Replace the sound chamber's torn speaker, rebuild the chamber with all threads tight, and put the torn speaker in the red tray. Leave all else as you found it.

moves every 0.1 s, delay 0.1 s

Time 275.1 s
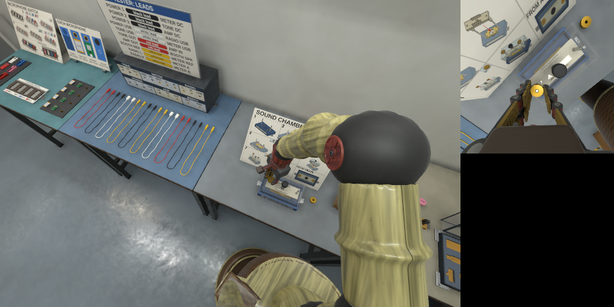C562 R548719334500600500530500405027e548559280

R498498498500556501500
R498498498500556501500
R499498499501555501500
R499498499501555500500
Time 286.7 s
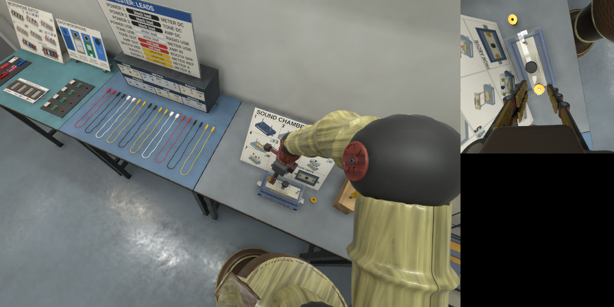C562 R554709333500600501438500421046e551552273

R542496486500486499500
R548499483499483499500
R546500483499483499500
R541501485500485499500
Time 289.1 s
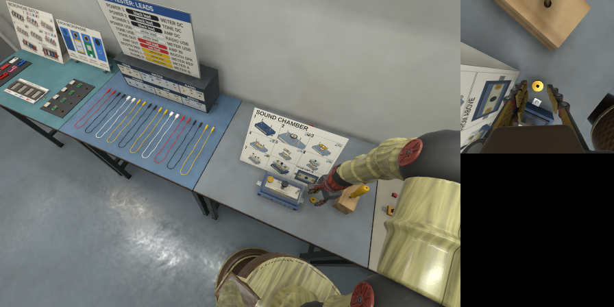C562 R601736317500600500510500401046e582570280

R501511499
R500505498
hold
hold
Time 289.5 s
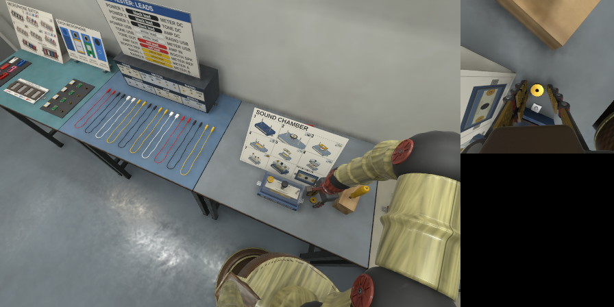C562 R601742316500600500510500401046e584574283

R500498499
R500498499500500500475
hold
hold
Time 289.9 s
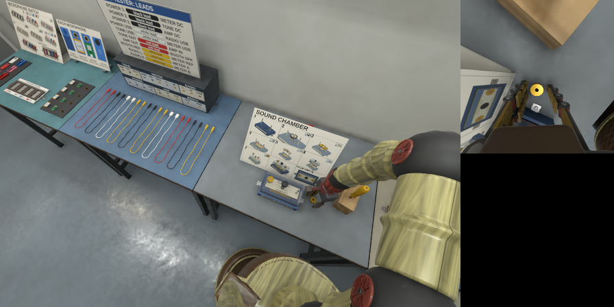C562 R601742316500600500510500401046e584574283

hold
hold
hold
hold
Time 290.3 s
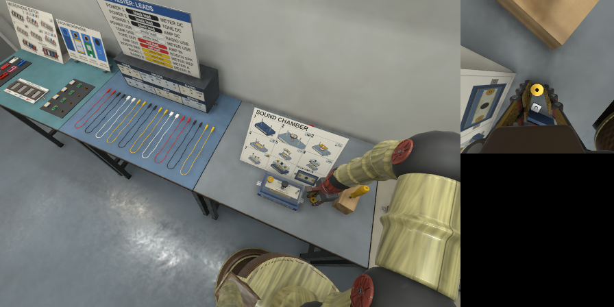C562 R601742316500600500510500401028e584574283

hold
R500499499500500500492
hold
R500498499
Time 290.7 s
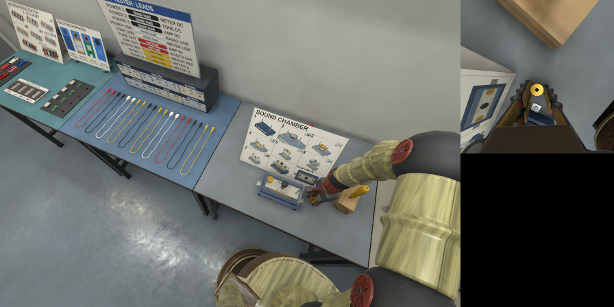C562 R601742317500600500510500401027e584574283

R500493499501499500500
R500486499500497500500
R500477499500491500500
R499469499500484500500
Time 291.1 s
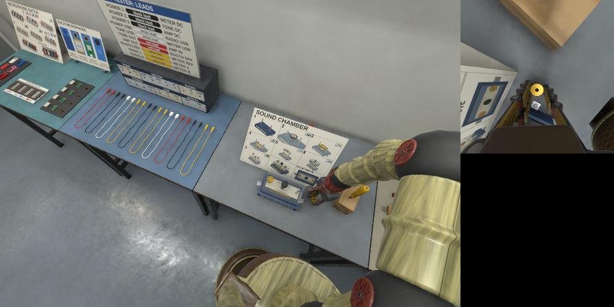C562 R601738316500600500514500401027e583572281

R498464499500480500500
R497464500500477500500
R495468501499477500500
R494471502499478500500
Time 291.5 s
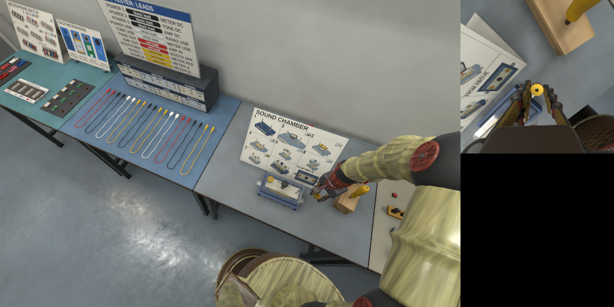C562 R600724317500600501544501410027e579562274

R493475502499479501500
R491477502500480501500
R489480502500482500500
R488482503500484500500
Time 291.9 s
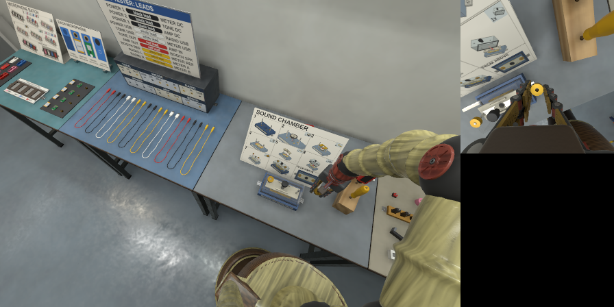C562 R596714318500600500570500428027e574555269

R486487503500485500500
R485490505500485500500
R480493507500483501500
R476495508500482501500
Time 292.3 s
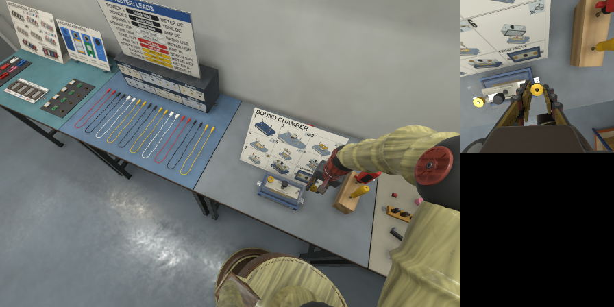C562 R590709321500600500585500447027e569551267

R476499507500484500500
R480502506500487500500
R487507503501490501500
R494509501501493501500
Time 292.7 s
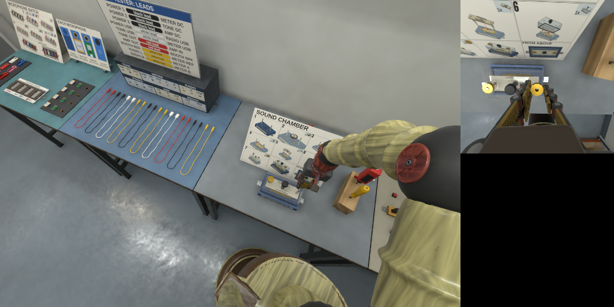C562 R581709324501600500594499467027e565552269

R498506499500496501500
hold
hold
hold
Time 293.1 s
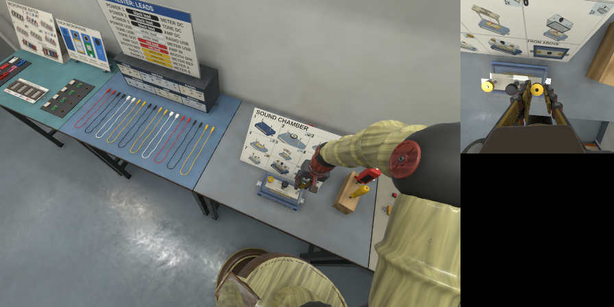C562 R579712325499600500596500472027e564553271

hold
hold
R500499497
R499500495501500499500
R499501494
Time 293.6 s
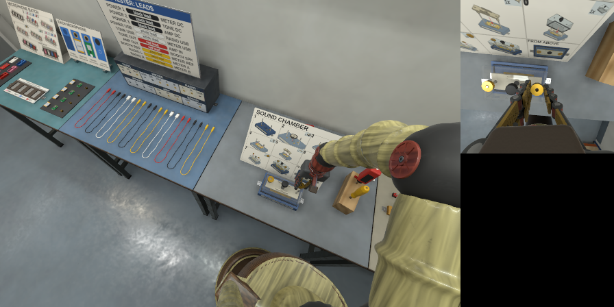C562 R579712324499600500596500472027e565553271

R498500494500500500500
R499500495
R499501495
R499501495
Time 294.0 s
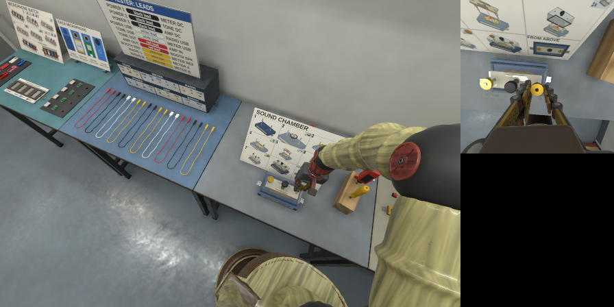C562 R579713323500600500596500472027e564553271

R499500495
R499501496
R500502497
R500503499
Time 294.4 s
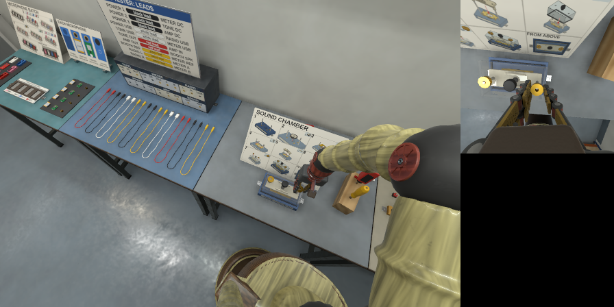C562 R578714321500600500596500472027e564554271

R500502499
R500502499
R500502498
R500502498
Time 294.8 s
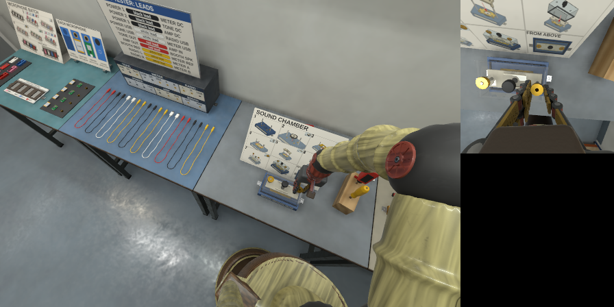C562 R578716321500600500596500472027e564555272

R500502499
hold
hold
R500498499
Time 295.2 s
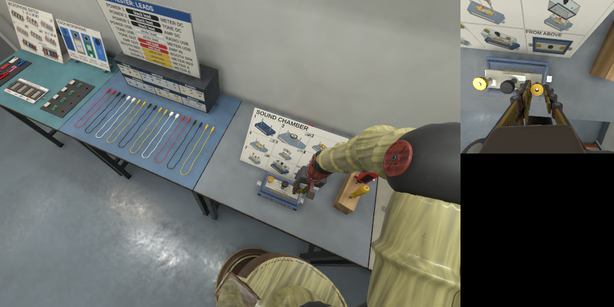C562 R578718321500600500596500472027e565556273

hold
R500498499500504500500
R500498499500523500500
R500498499501543500500
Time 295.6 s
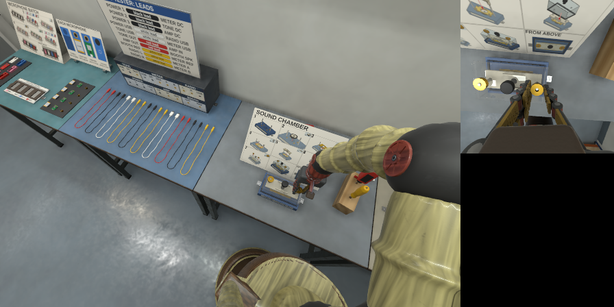C562 R578718321500600500595500470027e565556273

R500498499501552500500
R500498499500554500500
R500499499500555500500
R500499499501555500500
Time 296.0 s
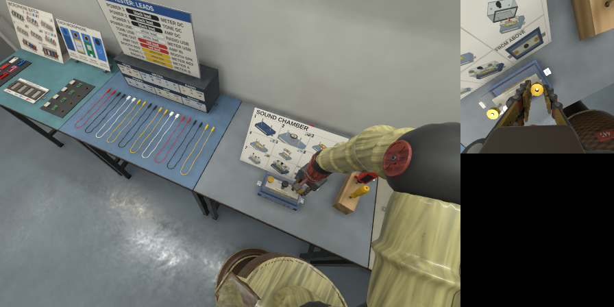C562 R578718321500600500552499414027e565556273

R500499498501554500500
R500499498501554500500
R500499498500555500500
R500499498500555500500
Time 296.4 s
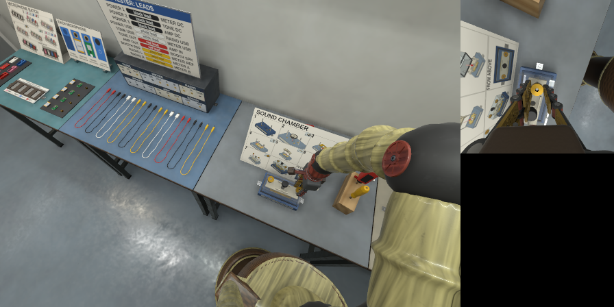C562 R578718321500600500472500404027e565556273

R500499498501554500500
R500499498500554500500
R500499498500555500500
R500499497500551500500
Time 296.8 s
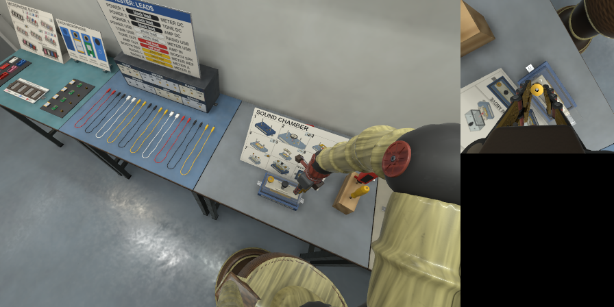C562 R578718321500600500411500455027e565556273

R500499497500532500500
hold
hold
hold
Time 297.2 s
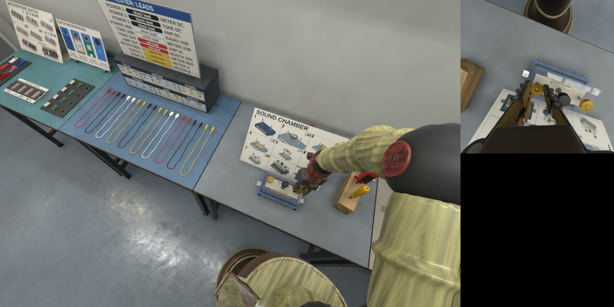C562 R578718321500600500400500503027e565556272

R500498498500500500500
hold
hold
hold
R500498499500500500500
hold
hold
hold
R500498499500500500510
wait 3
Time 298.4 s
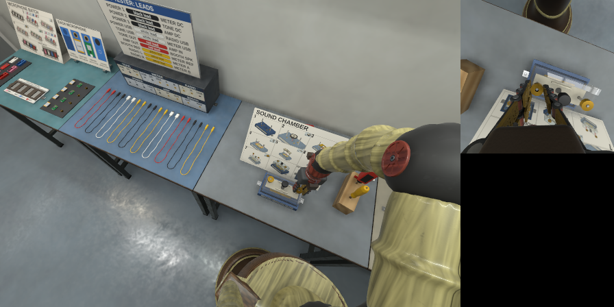C562 R578718321500600499400500504027e564556273

hold
R500498498
hold
hold
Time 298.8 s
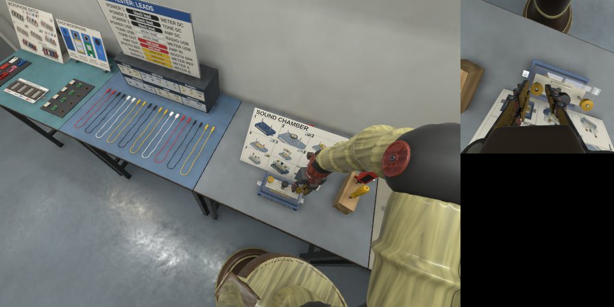C562 R578718321500600499400500504037e565556273

R501499499500494500500
R500499498500475500500
R500499498500457500500
R500498498500448500500
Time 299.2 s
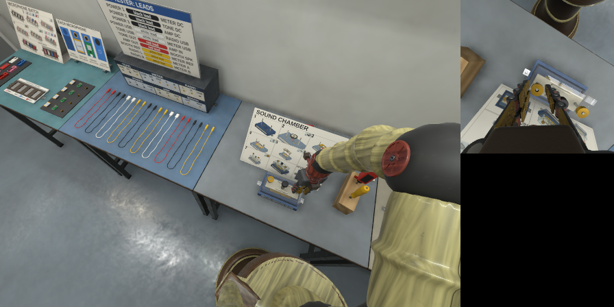C562 R578718321500600499402500479037e565556273

R500498498500446500500
R500498498500445500500
R500499499500445500500
R500499499500445500500
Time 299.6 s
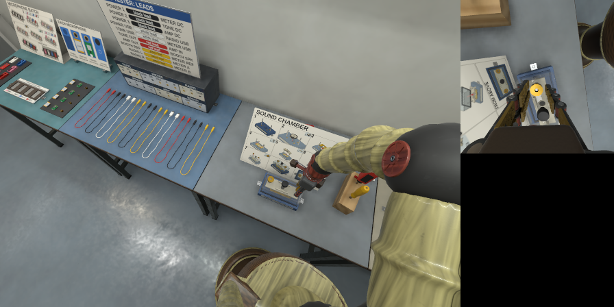C562 R578718321501600500449500414037e564556273

R500499499500445500500
R501498498500446500500
R501498498500446500500
R500498499500445500500
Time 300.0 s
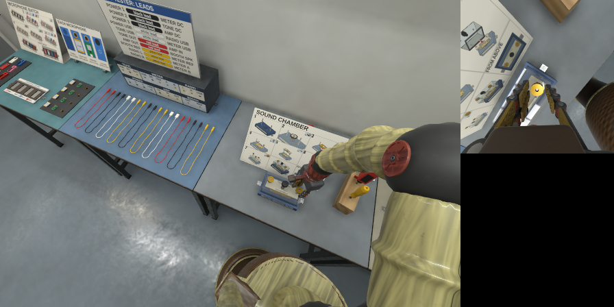C562 R578718321501600500529500404037e565556273

R500498499500445500500
R500499499500446500500
R500499498500446500500
R500498498500445500500
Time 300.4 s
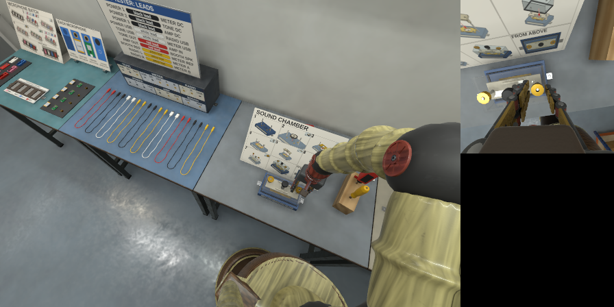C562 R578718321500600500590500456037e565556273

R500498499500445500500
R500498499500445499500
R500499499500445499500
R500499498500446500500
